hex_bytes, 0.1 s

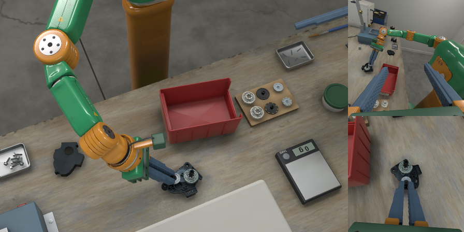R 24 958 355, 58 81 1, 2 0 -100, 8. L 249 661 593, -92 36 -15, -29 -37 88, 80. Camera 1896, 3 88 47, 100 -4 0

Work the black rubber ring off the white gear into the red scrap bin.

8008008007FF8077FEFE5800800800800800800000
